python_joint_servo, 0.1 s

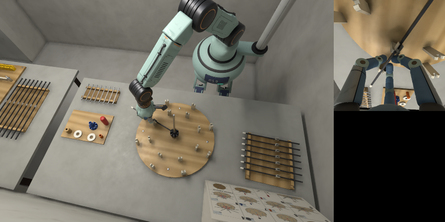R joints 38 34 93 8 45 -20, 403 -336 67, 0 -2 -100, 92 -38 0, 12, tips 0 -15 147, 11 7 146, -11 7 146. Torso joints 203. Base. Camera 795 -116 929, -46 -14 -88, -19 98 -5
arm.servo_j([0.660, 0.600, 1.615, 0.139, 0.780, -0.356])
arm.gripper.move(0.012)
arm.move_thumb(0.000, -0.015, 0.147)
arm.move_index(0.011, 0.007, 0.146)
arm.move_middle(-0.011, 0.007, 0.146)
torso.move(0.203)
base.move(0.000, 0.000, 0.000)

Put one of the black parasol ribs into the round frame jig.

arm.gripper.move(0.022)
arm.move_thumb(0.000, -0.018, 0.147)
arm.move_index(0.017, 0.009, 0.146)
arm.move_middle(-0.017, 0.009, 0.147)
